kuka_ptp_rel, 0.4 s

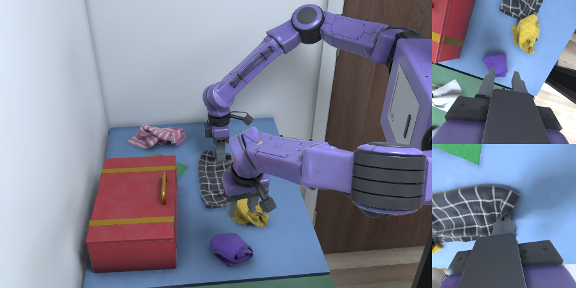R joints 100 33 48 76 -49 -66 37, 571 -238 14, -2 6 -100, 22 -97 -6, 3. L joints 125 43 46 113 -53 -59 3, 481 143 149, 9 -24 -97, -92 -39 1, 39. Torso joints 738. Base. Camera 435 950 890, 10 -82 -57, -99 -11 -2

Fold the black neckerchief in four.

R: PTP_REL {A1 5.56, A2 -1.79, A3 -0.84, A4 4.68, A5 -1.46, A6 -3.98, A7 7.70}
R: GRIP(2.3)
L: PTP_REL {A1 0.00, A2 -0.08, A3 0.01, A4 -0.01, A5 0.00, A6 0.01, A7 0.06}
